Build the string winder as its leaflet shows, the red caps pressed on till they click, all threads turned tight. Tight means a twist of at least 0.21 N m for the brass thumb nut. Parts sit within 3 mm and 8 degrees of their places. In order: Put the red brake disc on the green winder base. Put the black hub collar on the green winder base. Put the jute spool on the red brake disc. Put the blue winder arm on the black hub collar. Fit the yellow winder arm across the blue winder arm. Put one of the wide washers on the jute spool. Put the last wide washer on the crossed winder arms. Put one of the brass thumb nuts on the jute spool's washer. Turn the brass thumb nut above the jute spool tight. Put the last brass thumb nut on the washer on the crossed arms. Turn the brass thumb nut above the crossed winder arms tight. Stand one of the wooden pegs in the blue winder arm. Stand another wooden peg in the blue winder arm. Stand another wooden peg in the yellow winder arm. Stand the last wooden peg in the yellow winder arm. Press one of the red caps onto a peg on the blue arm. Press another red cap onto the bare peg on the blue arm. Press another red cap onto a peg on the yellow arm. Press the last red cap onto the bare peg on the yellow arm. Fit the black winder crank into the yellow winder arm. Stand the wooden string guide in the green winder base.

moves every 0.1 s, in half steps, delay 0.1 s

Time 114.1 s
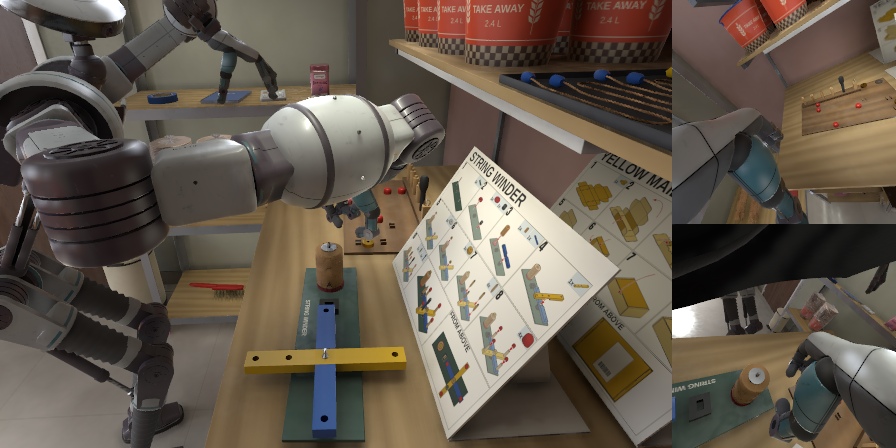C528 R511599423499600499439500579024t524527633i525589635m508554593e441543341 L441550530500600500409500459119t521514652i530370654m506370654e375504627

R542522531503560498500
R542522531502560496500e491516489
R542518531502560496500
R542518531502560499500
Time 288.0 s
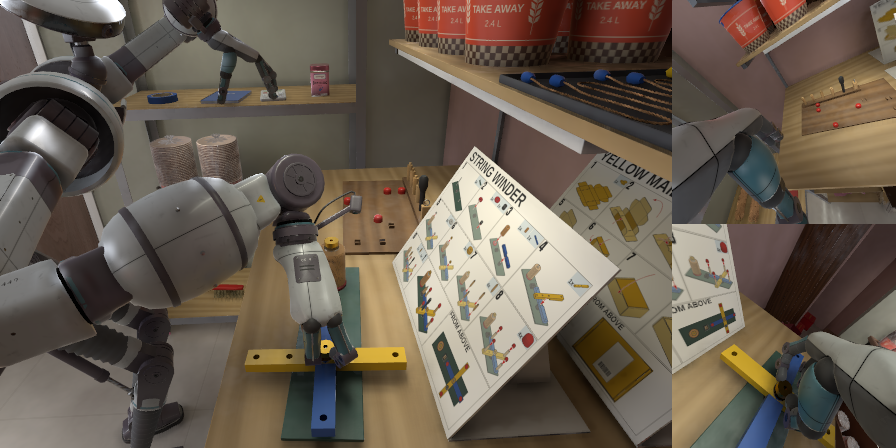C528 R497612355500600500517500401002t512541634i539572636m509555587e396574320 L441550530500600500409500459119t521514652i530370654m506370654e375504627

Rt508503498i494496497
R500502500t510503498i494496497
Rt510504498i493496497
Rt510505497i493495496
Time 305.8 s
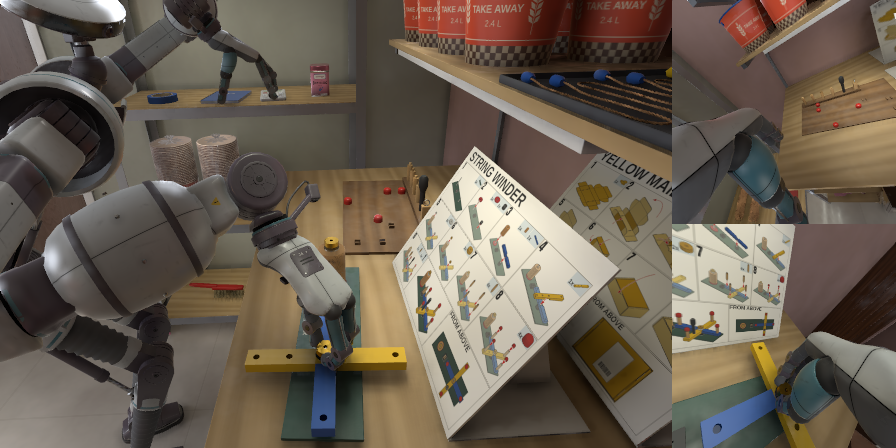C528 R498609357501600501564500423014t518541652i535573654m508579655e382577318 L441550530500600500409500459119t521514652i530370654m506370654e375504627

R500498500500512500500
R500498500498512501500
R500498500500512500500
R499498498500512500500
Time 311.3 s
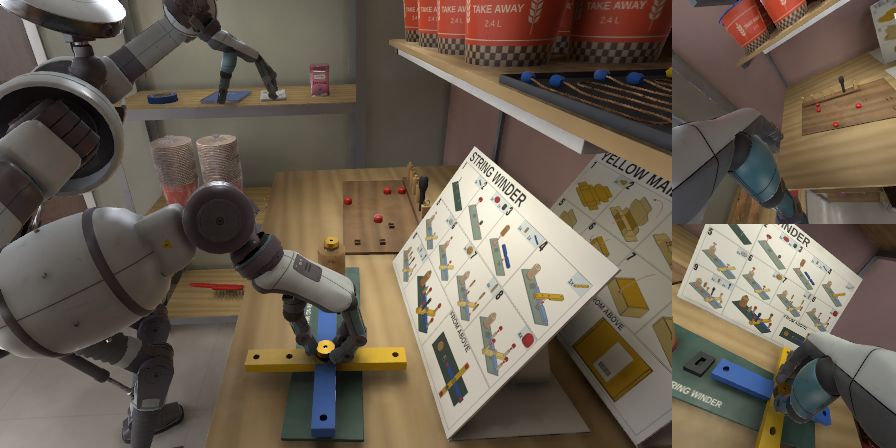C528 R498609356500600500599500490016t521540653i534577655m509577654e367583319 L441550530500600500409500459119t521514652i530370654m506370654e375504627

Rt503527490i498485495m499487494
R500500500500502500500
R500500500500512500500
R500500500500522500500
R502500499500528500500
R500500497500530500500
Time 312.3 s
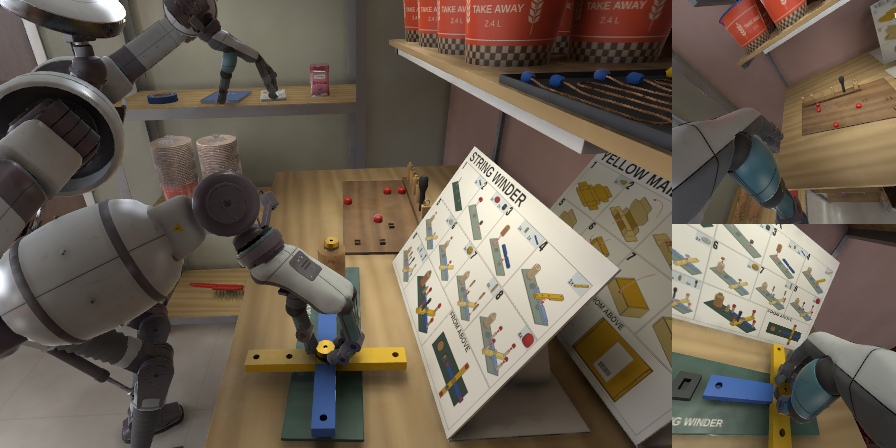C528 R498609356500600500591500460016t516540652i534575654m509578654e372582319 L441550530500600500409500459119t521514652i530370654m506370654e375504627

R499498498500522500500
R499498498498516501500t513527490i497488496m499485494
R499500498498512501500
R499500498500512500500
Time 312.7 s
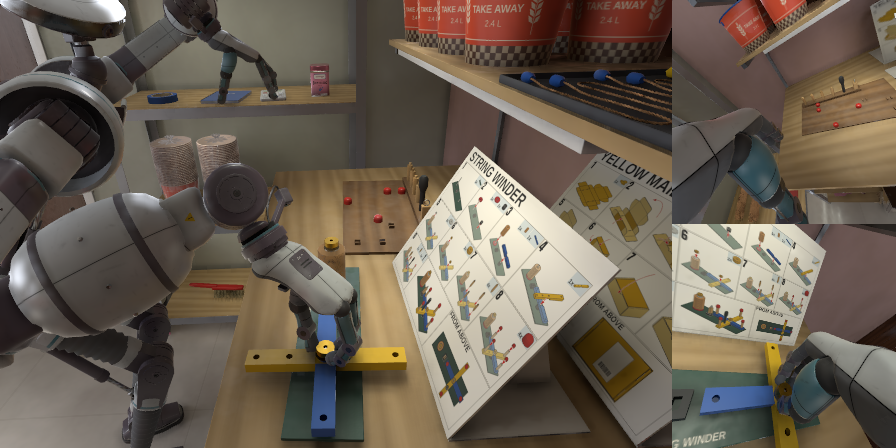C528 R498609356500600500585500448016t515540653i534575654m509579654e374581319 L441550530500600500409500459119t521514652i530370654m506370654e375504627

R500498500500512500500t514528490
R500498500500510500500
R501500502500510500500t514527490i497485495
R501500502500510500500
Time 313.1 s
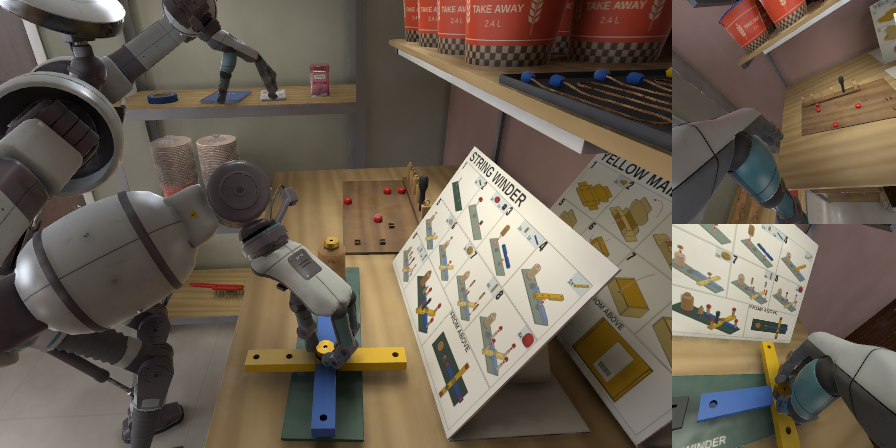C528 R498609356501600500581500442015t517540653i534576655m508577654e375581319 L441550530500600500409500459119t521514652i530370654m506370654e375504627

R501498502500510503500
R501500502500510503500
R502500503500512500500
R501500502500512500500
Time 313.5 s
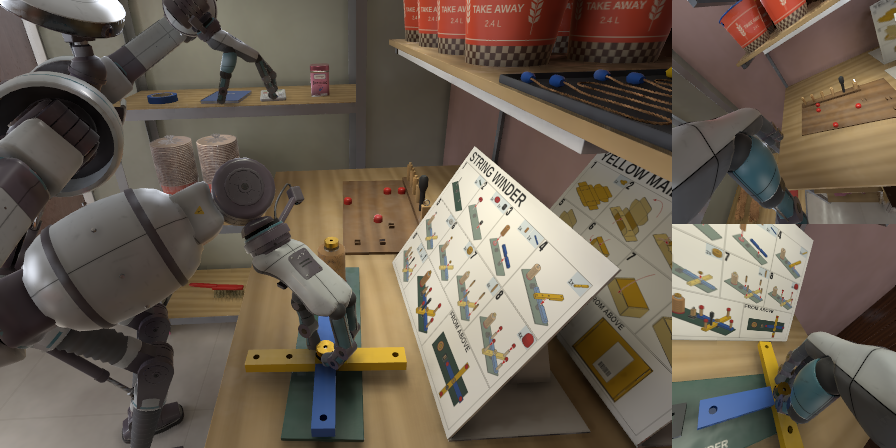C528 R498609356500600500577500436015t524541653i535575655m508577654e377580319 L441550530500600500409500459119t521514652i530370654m506370654e375504627

R501500502500518500500
R500500500501524502500
R500500500501528502500
R500500500500528500500t506526490i497487495
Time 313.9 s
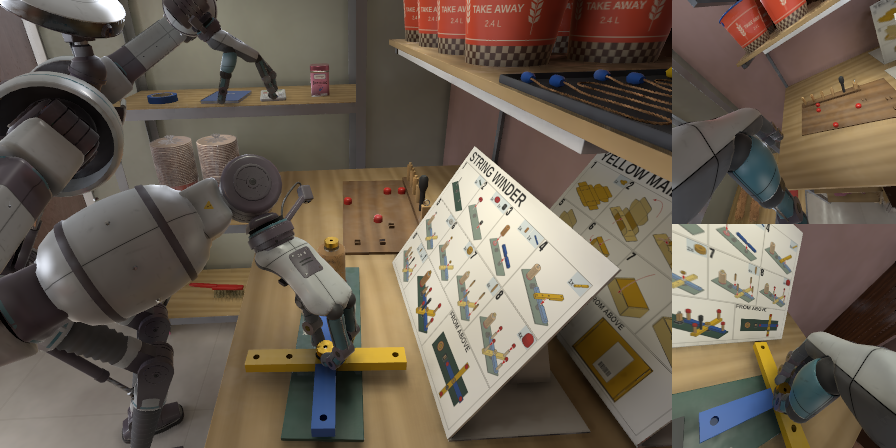C528 R498609356500600500567500426015t523541653i534575654m508578654e382579319 L441550530500600500409500459119t521514652i530370654m506370654e375504627

R500500500500522500500
R499500498501516502500
R499500498501512502500
R499500498500512500500
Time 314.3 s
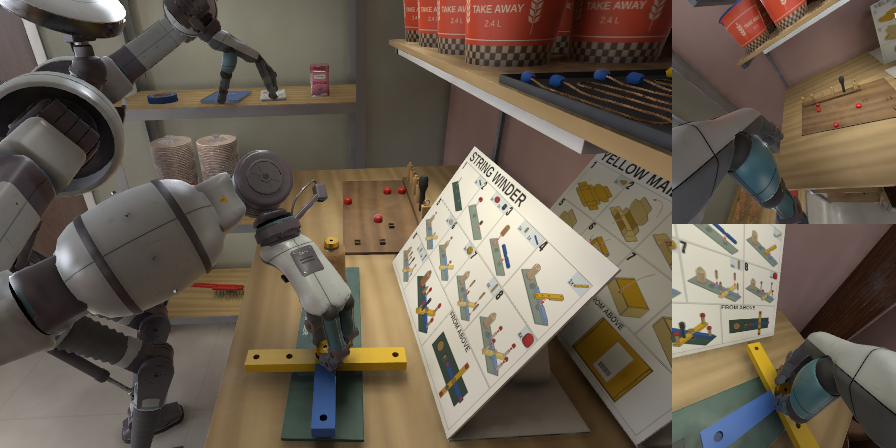C528 R498609357500600500557500418015t521541653i534574654m509579655e385578319 L441550530500600500409500459119t521514652i530370654m506370654e375504627

R499500498498512501500
R499500498500512503500
R499500498501512502500
R498500497500512500500t510526491i497489496m499483493
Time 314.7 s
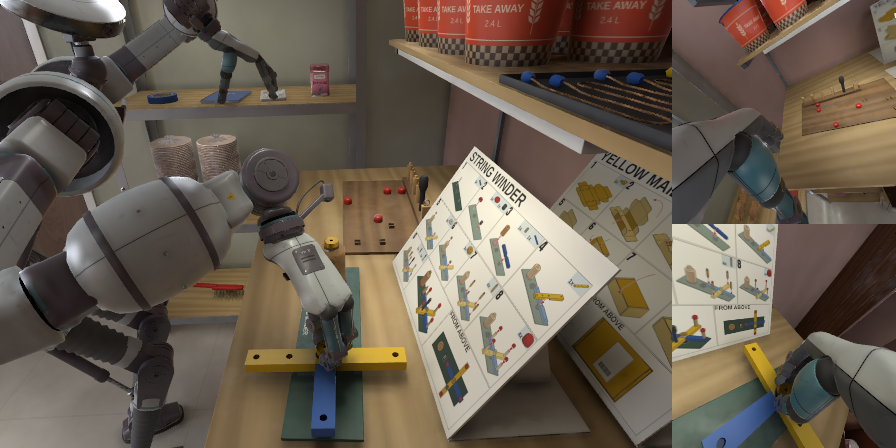C528 R498609357500600500551500414015t520541652i534573654m509579655e388576319 L441550530500600500409500459119t521514652i530370654m506370654e375504627

R499500498500512500500
R499500498501512502500
R499500498501512502500
R499500498501512502500
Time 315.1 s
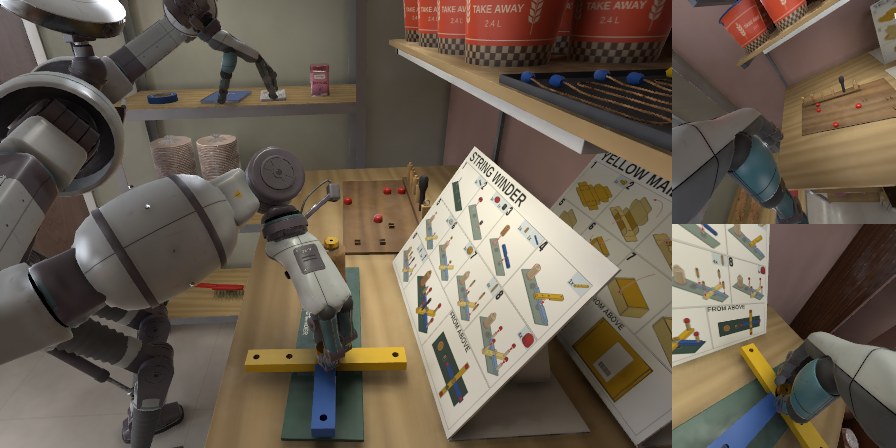C528 R499609357500600500545500411015t521541653i534573654m509579655e390575319 L441550530500600500409500459119t521514652i530370654m506370654e375504627

R496500498500520500500m499482492
R497498500500524500500t499523492m500482492
R497498500500518500500
hold
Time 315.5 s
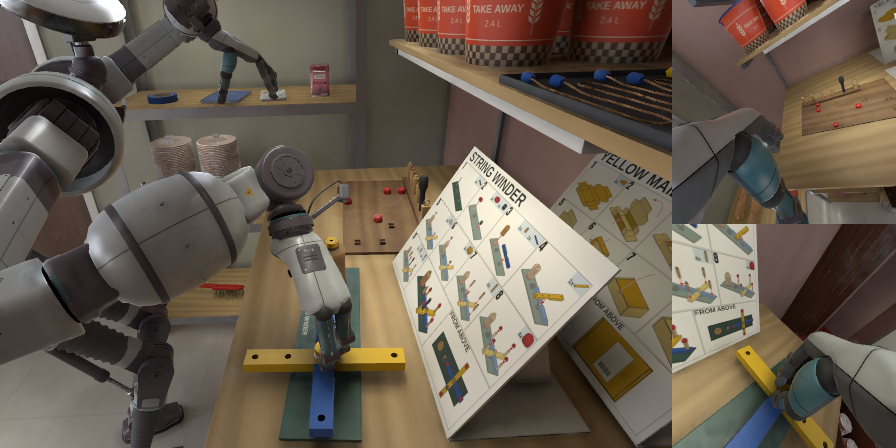C528 R499609357500600500533500406010t528544652i533570653m508579655e394574320 L441550530500600500409500459119t521514652i530370654m506370654e375504627

hold
Rt499524491i498494498m499481492
Rt499518493i499495498m499486494
Rt500506498i500498499m500495498
R500500500500498500500t501500500i501500500m500500501
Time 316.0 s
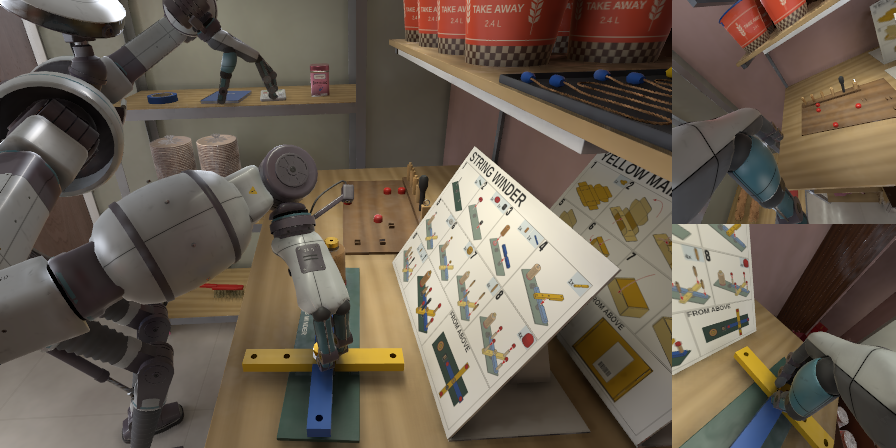C528 R498609357500600500531500405011t527543653i533570653m509579655e394574320 L441550530500600500409500459119t521514652i530370654m506370654e375504627

Rt500499500i500501500m500501500
R500500500500498500500
R500500500500498500500t500499500i499502500m500501499
R500500500500494500500t500498500i500503500m500502500
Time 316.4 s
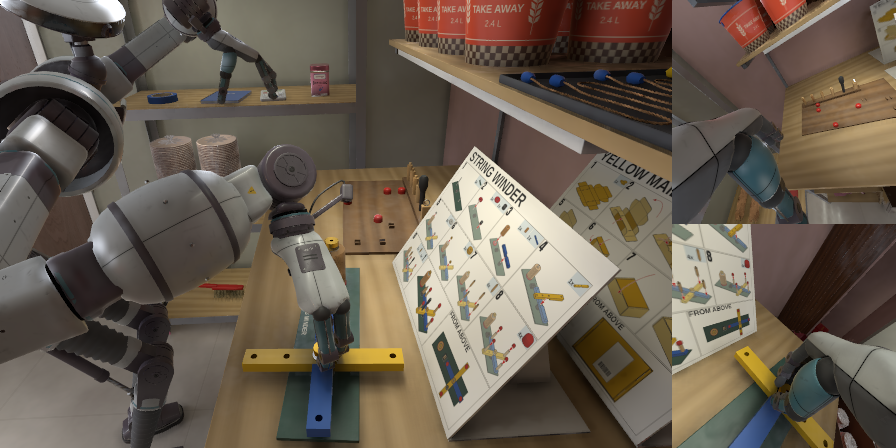C528 R498609357500600500533500406015t527541653i534571653m509582655e394574320 L441550530500600500409500459119t521514652i530370654m506370654e375504627

R500500500500482500500t498492500i500510500m500506499
R499500498500468500500t496488500i500516501m500510499
R499500498500456500500t496490500i500513501m500507499
R499500498502446499500t496494500i500507501m500502500e442526497
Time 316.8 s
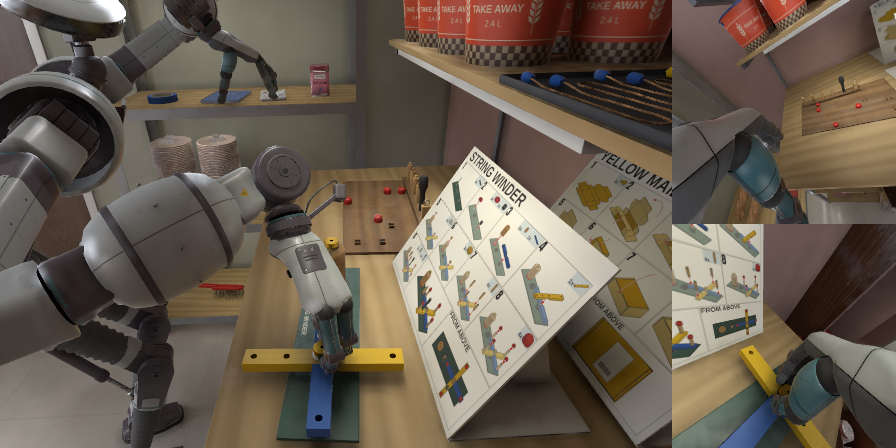C528 R499609357499600499548500412033t525532653i533584654m509589654e388577319 L441550530500600500409500459119t521514652i530370654m506370654e375504627

R499500498502442499500m500498500
R499498498502442499500m500497500
R500500500502442499500
R502500499502442499500e450518501
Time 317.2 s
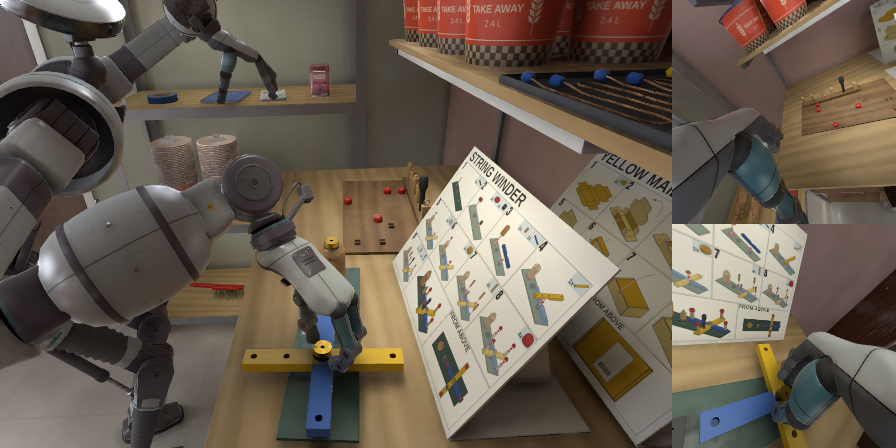C528 R498609356499600500580500440038t522529653i533587654m509588654e376583319 L441550530500600500409500459119t521514652i530370654m506370654e375504628

R502500499500444497500
R500500497502444499500
R500500500502452499500
R502500499502462499500
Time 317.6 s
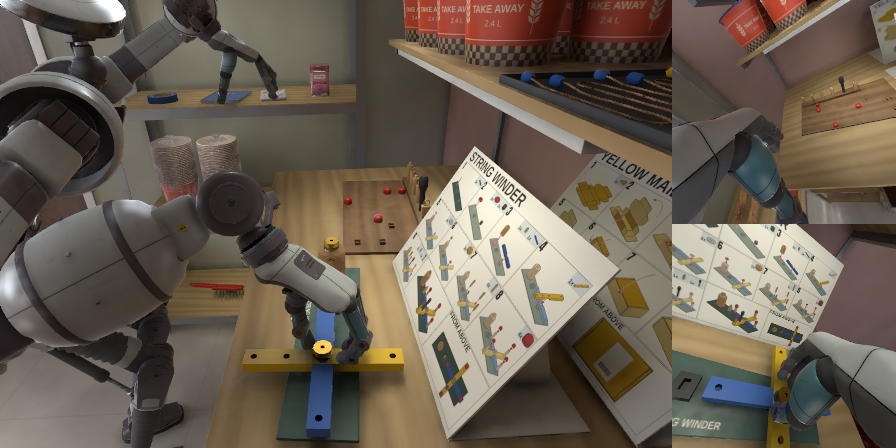C528 R499609356499600500597501477038t522529653i533587654m509588654e369585319 L441550530500600500409500459119t521514652i530370654m506370654e375504628

R502500499502480499500
hold
hold
R500500500500500500500
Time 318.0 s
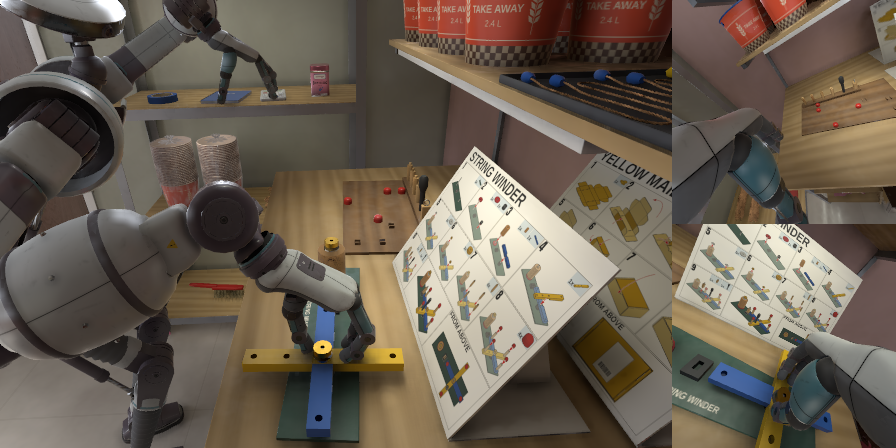C528 R499609356500600500599500489038t522528653i533587654m509588654e368586320 L441550530500600500409500459119t521514652i530370654m506370654e375504627

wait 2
R494500499t499502500i500498500m500498500
R489500499t500506499
R487500500t501515497i499493499m500494499
R490500500t502524494i499489498m499490497
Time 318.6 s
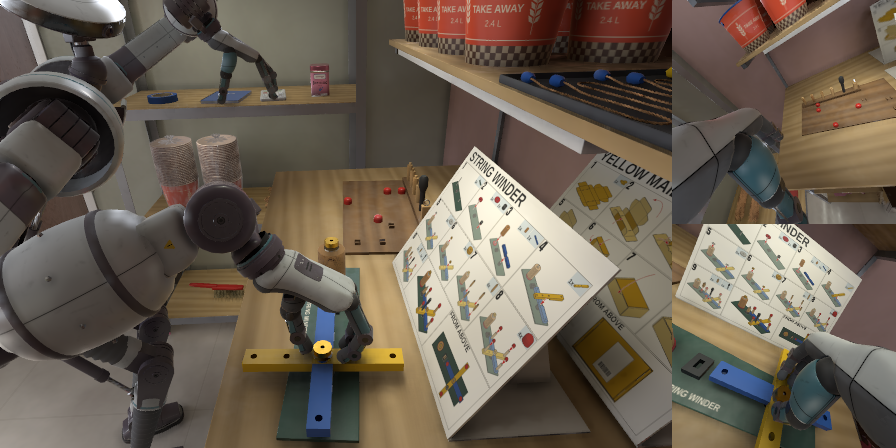C528 R497609356500600500599500489033t522532653i533586654m509586654e367587320 L441550530500600500409500459119t521514652i530370654m506370654e375504627

Rt500497501i500501500m500501501
Rt499490502m500504502
Rt499487502i501505501
Rt499494501
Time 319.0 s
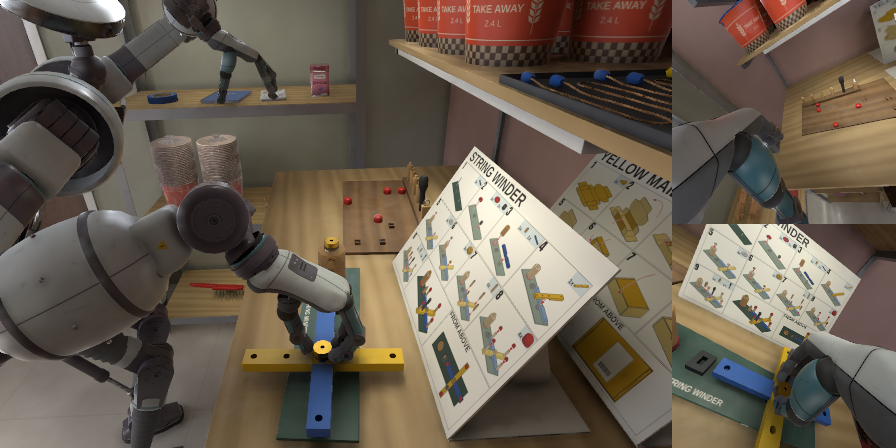C528 R496609356500600500599500489031t522533653i533585654m509585654e366587320 L441550530500600500409500459119t521514652i530370654m506370654e375504627

Rt500502500i500499500m500498500
Rt500506500i500495500m500495500
Rt500506500m500495500
Rt500505500i500496500m500495500
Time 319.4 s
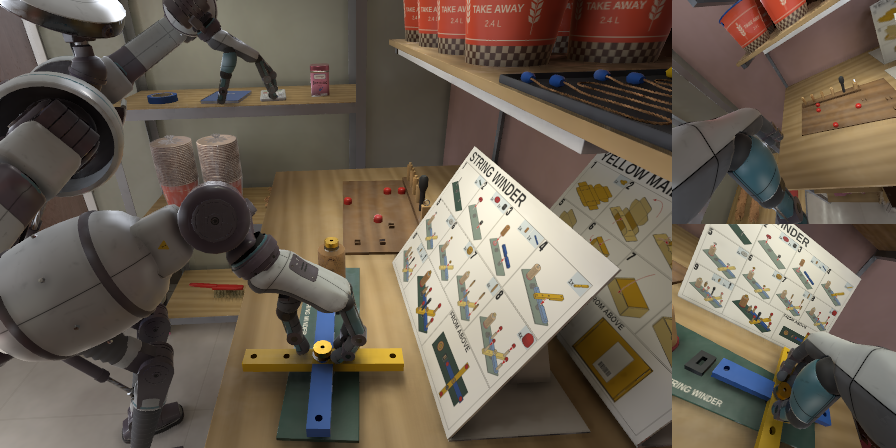C528 R496609356500600500599500489029t521533653i534583655m509582655e366587320 L441550530500600500409500459119t521514652i530370654m506370654e375504627

Rt500504500i500495500m500495500
Rt500504500i500495500m500494500
Rt500504500i500495500m500500499
Rt500499500i500499500m500498499
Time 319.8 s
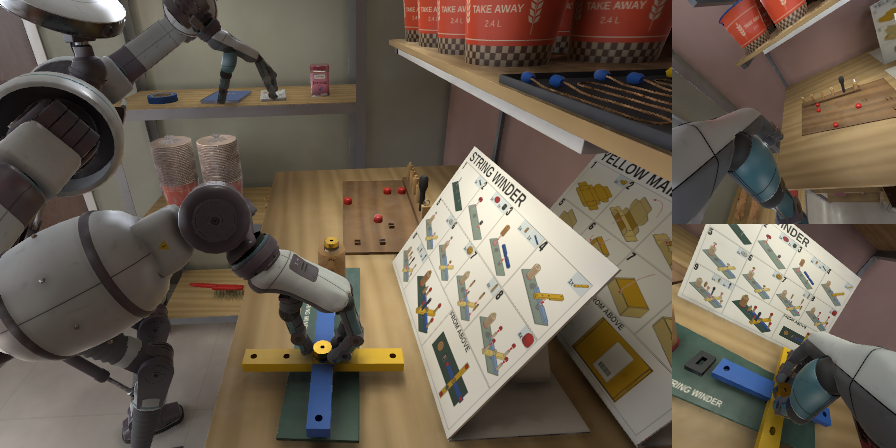C528 R497609356500600500599500489020t522538653i534578655m509578655e366587320 L441550530500600500409500459119t521514652i530370654m506370654e375504627

Rt501509497i499495498m500494497
Rt502517494i498491497m500489496
Rt502520494i498490497m499488496
Rt501517495m499490496
Rt502518494m499489496
Rt502521493i498489496m500488495
Rt503523492i498488496m500487494
R500498500500502500500t503525491m499486494
R500498500500512500500t502522493i498489497m499487495
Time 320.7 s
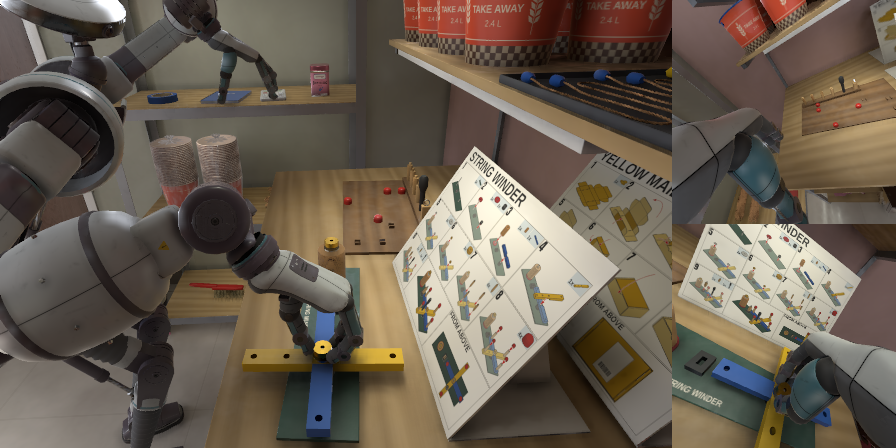C528 R497609356500600500599500489016t521540652i534576654m509577654e366587320 L441550530500600500409500459119t521514652i530370654m506370654e375504627

R500498500500522500500t502518494i499491497m499489495
R500498500500528500500t503521493i498490497m500488495
R499498498501528502500t505524492i498489496m500486494
R499498498501528502500t506525491
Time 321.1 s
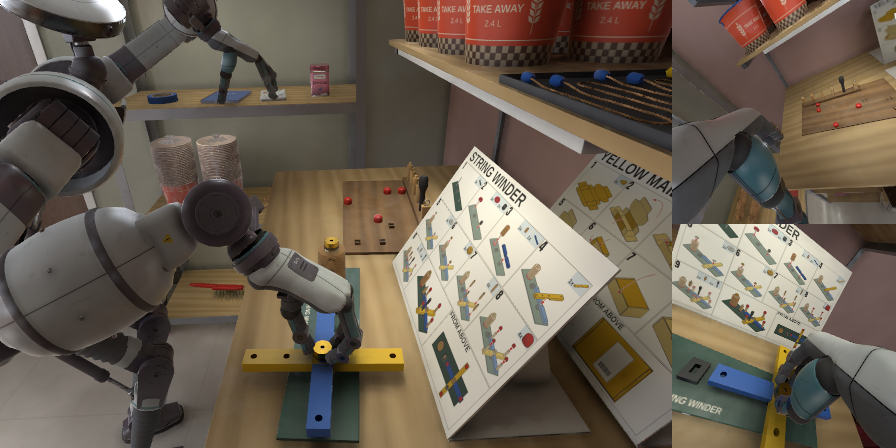C528 R497609356500600500597500474016t519540652i534576654m509578655e368587320 L441550530500600500409500459119t521514652i530370654m506370654e375504627

R500500500500530500500i498489496m499485493
R500500500498530501500t508525491
R499500498498530501500m498484493
R500498497500530500500
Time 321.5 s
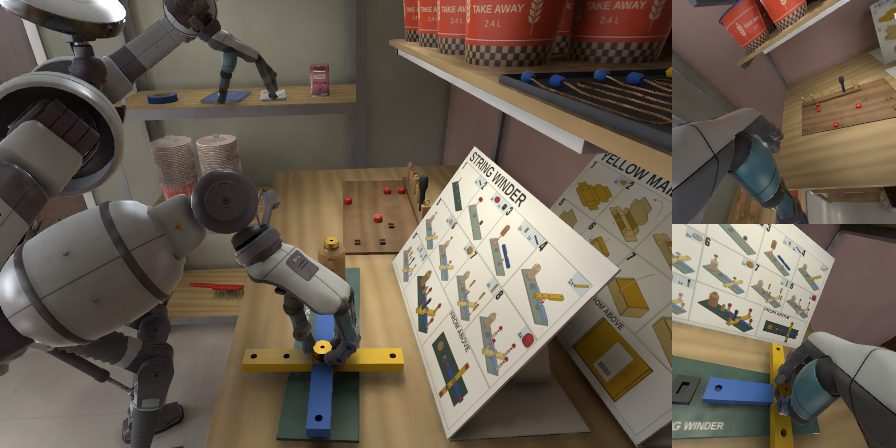C528 R497609356500600500589500455016t516540652i535575654m509579655e372586320 L441550530500600500409500459119t521514652i530370654m506370654e375504627

R500498497500530500500t512525491
R500498500500524503500
R499498498500516503500
R499498498500512500500t514526491
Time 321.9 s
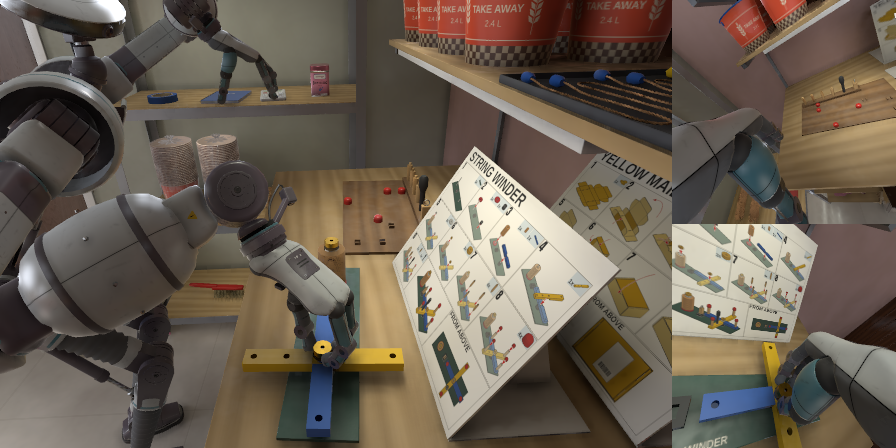C528 R497609356500600500580500440016t515540652i535575654m508579655e376584319 L441550530500600500409500459119t521514652i530370654m506370654e375504627

R500498500500510500500
R502498503500510500500t513526491i497487496m500487495
R502498503500512500500
R502500503500518500500
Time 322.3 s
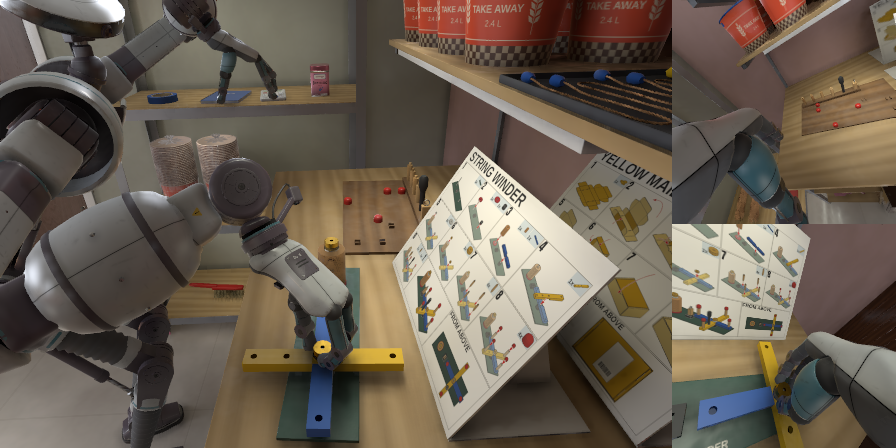C528 R497609356500600500576500434015t517540652i535576654m508577654e377584319 L441550530500600500409500459119t521514652i530370654m506370654e375504627

R501500502501526502500t514526491
R501500502500530503500
R501500502500530503500t507522492i497490496m500487494
R500500500500528500500t507525491i497489496m500485493
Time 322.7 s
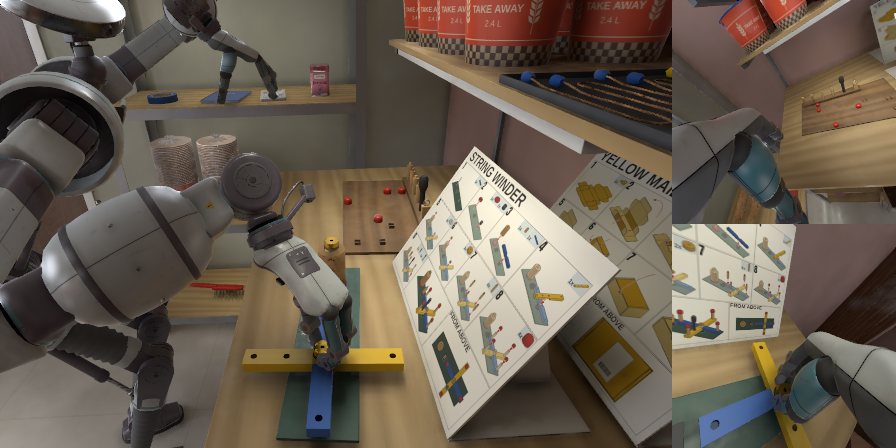C528 R497609356500600500563500422015t523541653i535574654m508578655e383581320 L441550530500600500409500459119t521514652i530370654m506370654e375504627

R500500500500528500500
R500500500500530500500
R500500500501530502500i497490496
R499500498501522502500
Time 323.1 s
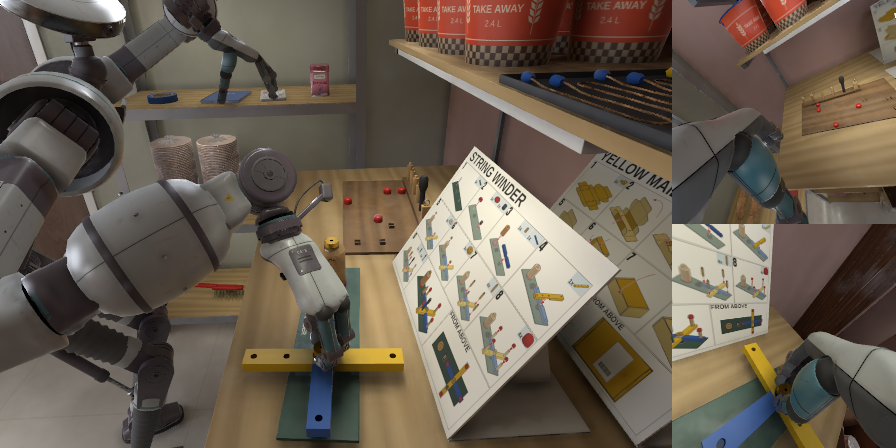C528 R497609357501600500546500411015t521541652i534574654m509579655e389579320 L441550530500600500409500459119t521514652i530370654m506370654e375504627

R499500498501516502500
R498500497500512500500
R497500500500510500500t500522492i498491497m499480492
R497498500500510500500
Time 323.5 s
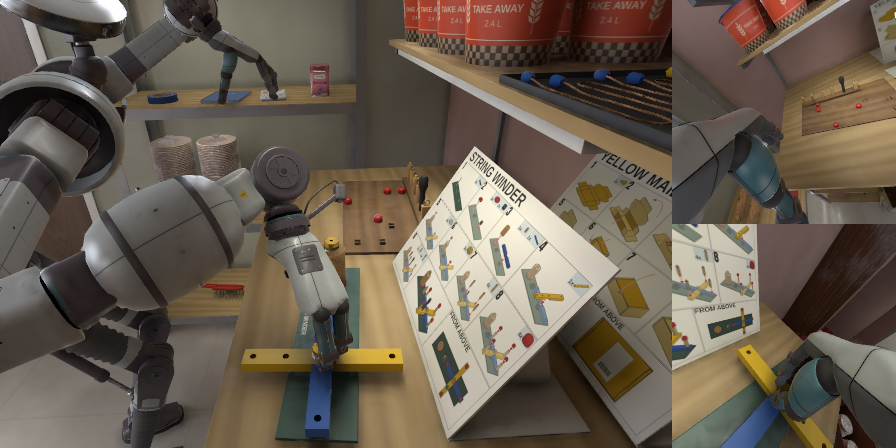C528 R498609356501600500536500407010t529544652i533571653m509579655e392578320 L441550530500600500409500459119t521514652i530370654m506370654e375504627

R497498500501510502500t498521492
hold
R498500501500504500500t497522492i499494498m499481492
R498500501500502500500
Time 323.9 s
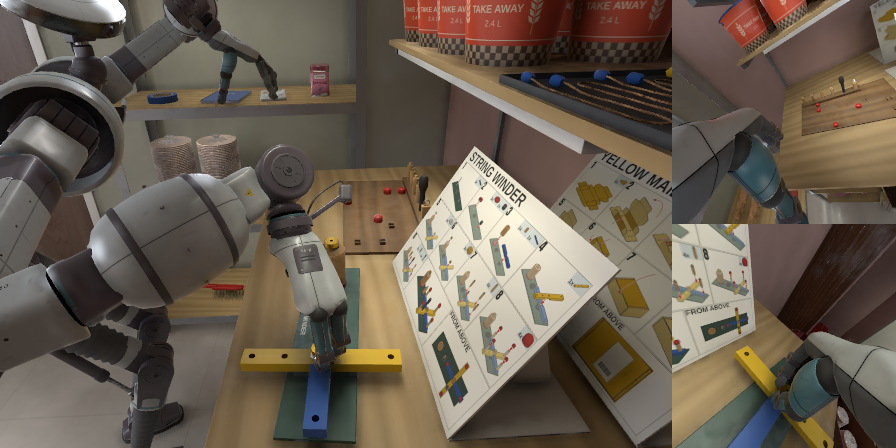C528 R498609356500600500531500405010t528543652i533570653m509579655e394577320 L441550530500600500409500459119t521514652i530370654m506370654e375504627

hold
Rt498517494i499496498m499485494
R500500500500500500500t499506498i500499499m500495498
R499500498500498500500t500499500i500501500m501500500
Rm501501500
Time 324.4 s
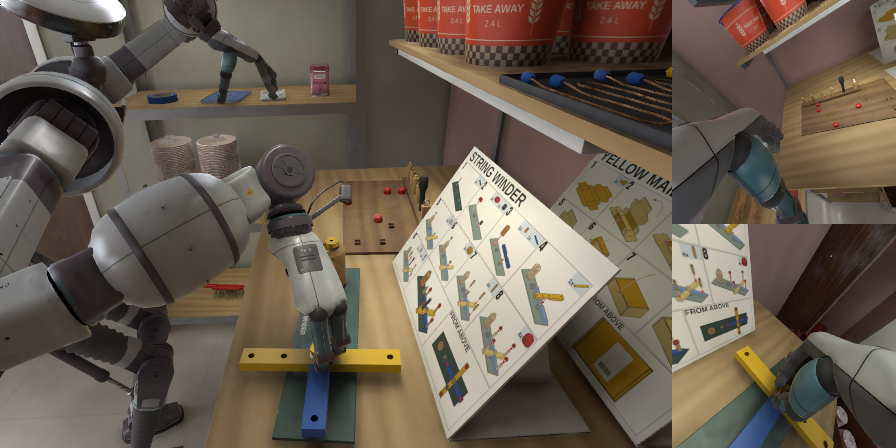C528 R497609356500600500532500405012t527542652i534571653m508580655e393577320 L441550530500600500409500459119t521514652i530370654m506370654e375504627

R500500500500498500500i500501500m500501500
R500500500500496500500t500500499i500502500
R500500500500494500500t500498500i500504500m500502500
R500500500500482500500t498492500i500510501m500506499
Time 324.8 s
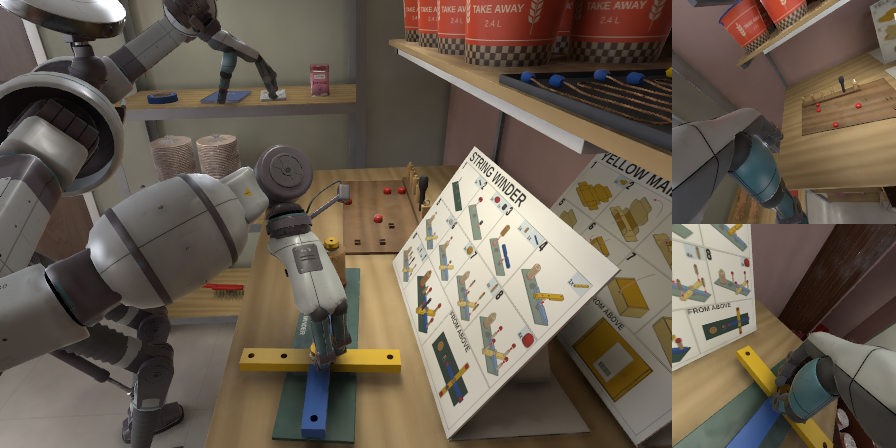C528 R497609356500600500534500406016t528540652i534573653m509581655e393578320 L441550530500600500409500459119t521514652i530370654m506370654e375504627

R500500500500468500500t495487501i500515502m500510499
R497500500500456500500t495489500i500511501m500506499
R499500498502448499500t496494501i500506501m500501500e442526497
R499500498502442499500
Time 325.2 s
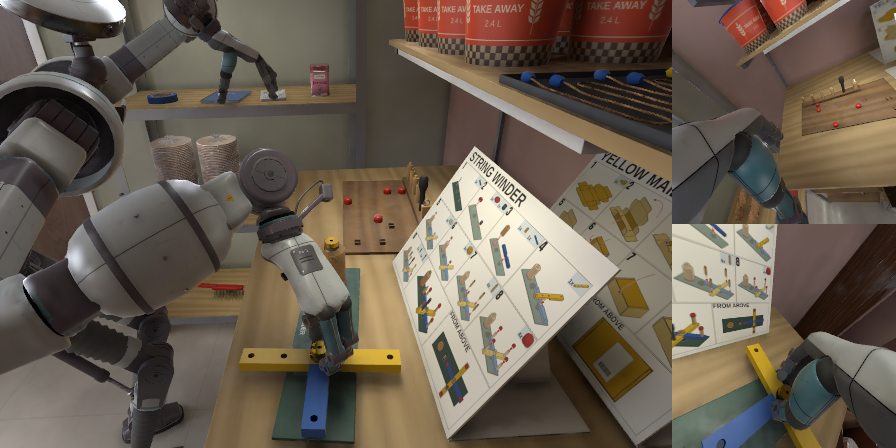C528 R497609356499600500561500420038t523529653i534586654m509589654e384582320 L441550530500600500409500459119t521514652i530370654m506370654e375504627

R499498498500442497500
R499498498500442497500t499501500
R499500498502442499500
R500500497502442499500e457516503
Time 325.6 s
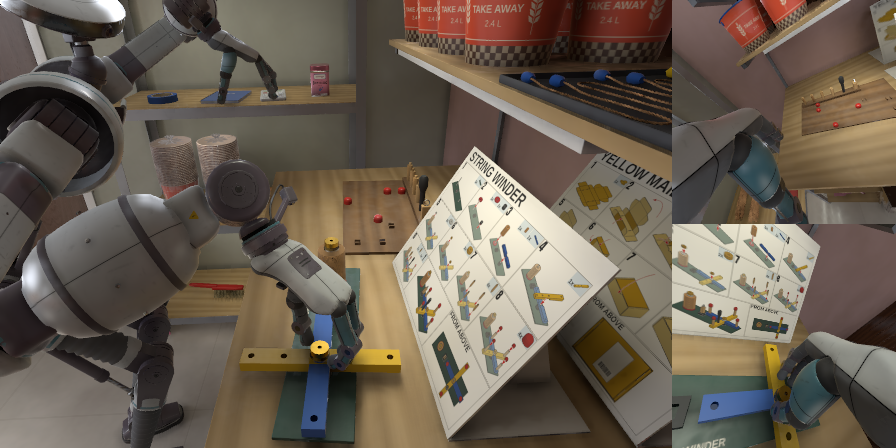C528 R497609356499600500588500453038t522529653i534587655m509587655e373588320 L441550530500600500409500459119t521514652i530370654m506370654e375504628

R502500499502444499500
R502500499502452499500
R502500499502464499500
R500500500502480499500
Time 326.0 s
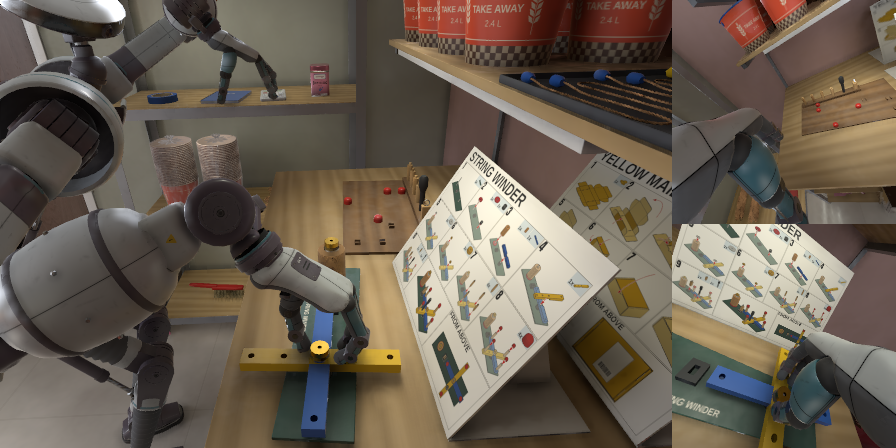C528 R497609356500600500599500486037t522529653i534587655m509587655e368589321 L441550530500600500409500459119t521514652i530370654m506370654e375504627

hold
R500500500500498500500
hold
hold
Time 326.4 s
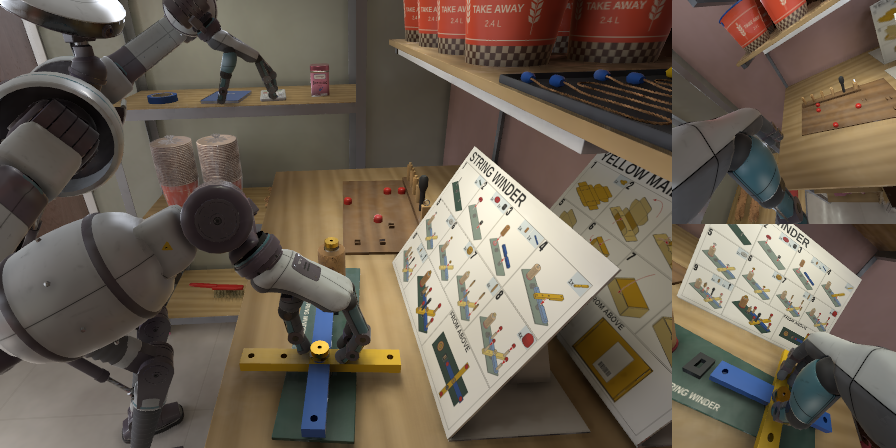C528 R497609356500600500599500490037t522529653i534587655m509587655e368590321 L441550530500600500409500459119t521514652i530370654m506370654e375504627

R494502499t500502500i500498500m500498500
R490502497t500503500m500499500
R490500497t500508499i500496499m500496499
R492500499t500501500i500499500m500499500
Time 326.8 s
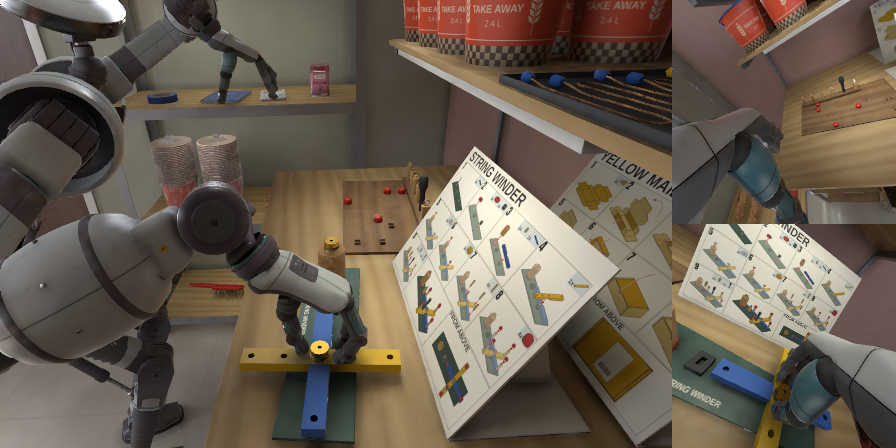C528 R496609355500600500599500490032t522532653i534585655m509586654e366590321 L441550530500600500409500459119t521514652i530370654m506370654e375504627

Rt500499500i500501500
hold
Ri500501500
Rt500499500
Rt500501500i500498500m500498500
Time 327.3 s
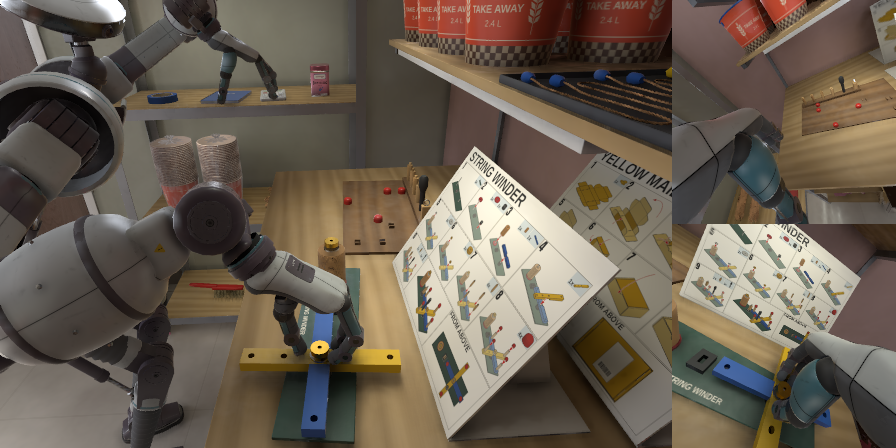C528 R495609355500600500599500490033t521531653i534585655m509585654e366591321 L441550530500600500409500459119t521514652i530370654m506370654e375504627

Rt500505500i500495500m500495500
hold
Rt500504500i500495500m500495500
Rt500504500i500495500m500495500
Rt500504500i500495500m500495500
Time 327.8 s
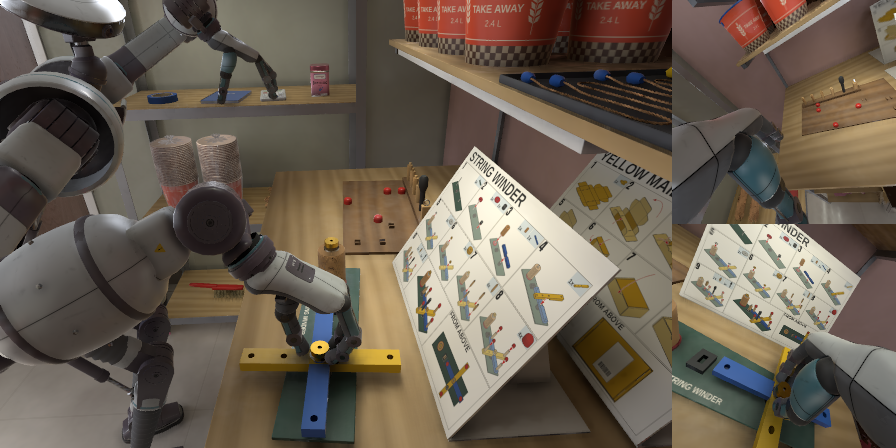C528 R495609355500600500599500490023t522536653i534580655m509579655e366591321 L441550530500600500409500459119t521514652i530370654m506370654e375504627

Rt500504500i500500499m501500500
Rt500499500i500498500m500499500
Rt500509497i499494498m500494497
Rt502519494i498488497m499489496
Rt503527490i498485495m499486494
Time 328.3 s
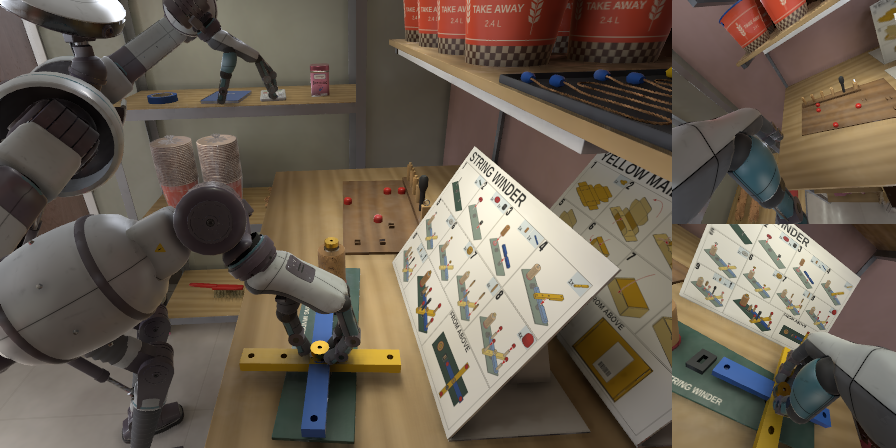C528 R496609355500600500599500490016t522540653i534577654m509577654e366591321 L441550530500600500409500459119t521514652i530370654m506370654e375504627

hold
Rm500486494
Ri497487496
hold
R500498500500502500500t502525491m499486494
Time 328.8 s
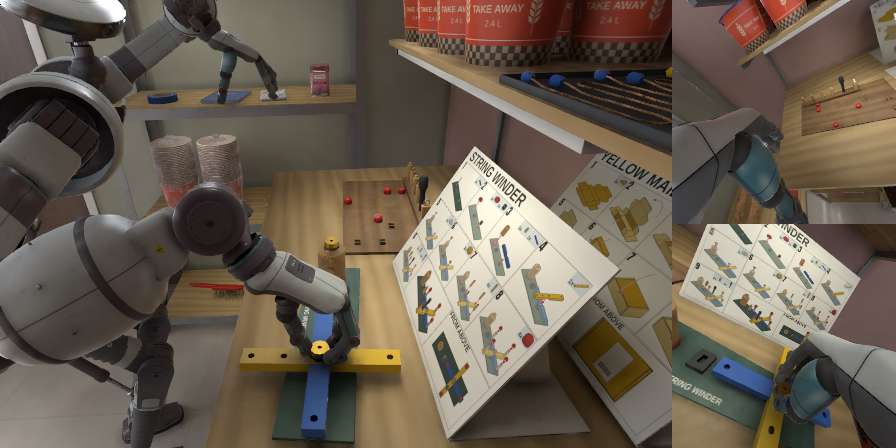C528 R495609355500600500599500490016t522541652i534577655m509577655e366591321 L441550530500600500409500459119t521514652i530370654m506370654e375504627

R500498500500512500500
R500500500501522502500
R500500500501528502500
R500500500500530500500
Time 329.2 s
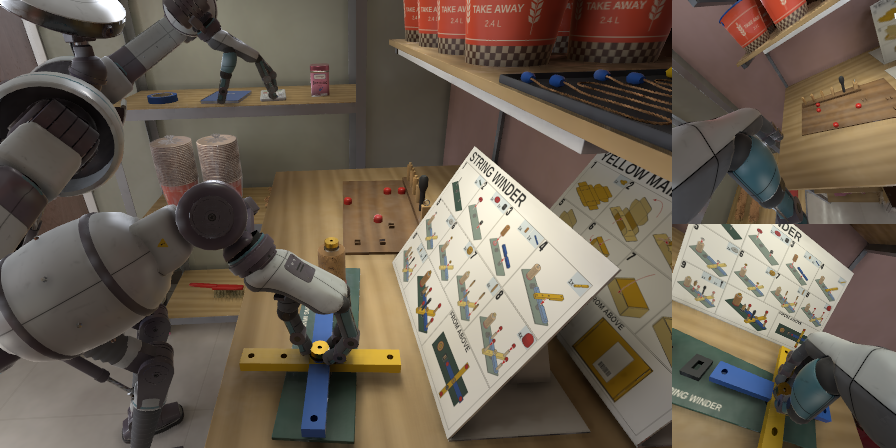C528 R496609356500600500597500477016t519541652i534576654m509578655e367591321 L441550530500600500409500459119t521514652i530370654m506370654e375504627

R500500500500530500500
R500500497498528501500t508525491m499484493
R500498497500528503500
R499498498501528502500
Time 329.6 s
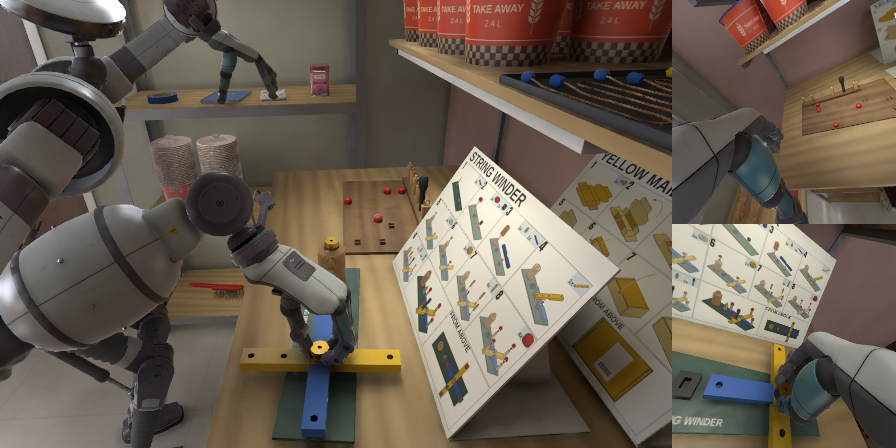C528 R496609356500600500591500457015t516541652i534575654m509578655e370590321 L441550530500600500409500459119t521514652i530370654m506370654e375504627

R499500498500524500500t511525491
R499498498498516501500
R499498498500512503500t514525491
R499500498500498500500
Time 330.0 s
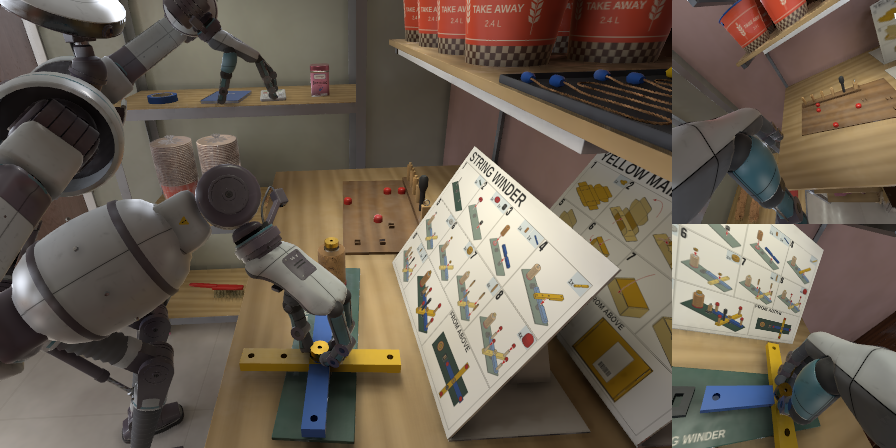C528 R496609356500600500585500447015t515541652i534574654m509578655e373589321 L441550530500600500409500459119t521514652i530370654m506370654e375504627

Rt515526491
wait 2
Rt516526491
Rt511517495i498493497m499489495
R499498498t503504499i499498499m500497499
